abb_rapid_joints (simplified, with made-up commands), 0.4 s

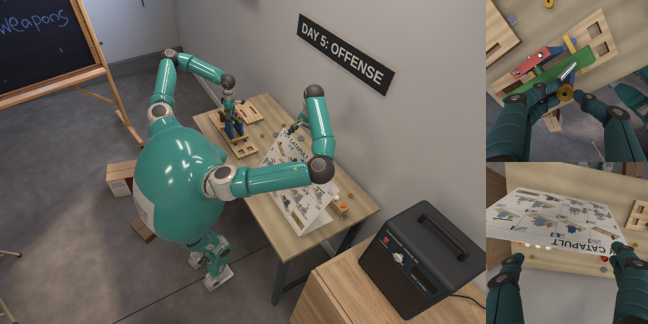R joints 110 73 -66 98 111 -105 -36, 453 -239 339, 0 0 -100, 0 100 0, 126, tips 0 -75 146, 12 74 147, -12 74 147. L joints 114 77 -98 120 -78 75 -74, 414 230 179, 2 2 -100, -72 -69 -3, 18, tips 0 17 144, 12 -19 146, -12 -17 146. Torso joints 463. Base. Camera -309 -760 1204, 42 51 -75, 77 -64 -1
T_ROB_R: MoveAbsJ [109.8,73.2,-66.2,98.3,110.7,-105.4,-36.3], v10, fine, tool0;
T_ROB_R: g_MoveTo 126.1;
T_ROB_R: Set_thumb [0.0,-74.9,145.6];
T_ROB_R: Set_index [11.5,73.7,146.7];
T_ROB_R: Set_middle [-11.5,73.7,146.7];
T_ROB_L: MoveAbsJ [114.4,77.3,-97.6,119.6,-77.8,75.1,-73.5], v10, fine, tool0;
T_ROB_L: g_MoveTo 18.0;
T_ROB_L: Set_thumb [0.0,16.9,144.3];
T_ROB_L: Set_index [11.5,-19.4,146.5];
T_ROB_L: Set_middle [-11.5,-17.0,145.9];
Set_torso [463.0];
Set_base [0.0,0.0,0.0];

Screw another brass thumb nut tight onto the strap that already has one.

T_ROB_R: MoveAbsJ [109.7,73.2,-66.2,98.2,110.6,-105.4,-36.5], v10, fine, tool0;
T_ROB_R: Set_middle [-11.5,73.6,146.8];
T_ROB_L: MoveAbsJ [112.8,78.4,-96.0,120.4,-78.5,74.6,-109.8], v20, fine, tool0;
T_ROB_L: g_MoveTo 2.2;
T_ROB_L: Set_thumb [0.0,9.0,141.6];
T_ROB_L: Set_index [11.5,-10.8,143.9];
T_ROB_L: Set_middle [-11.5,-11.4,143.9];
Set_base [-0.1,0.0,0.0];
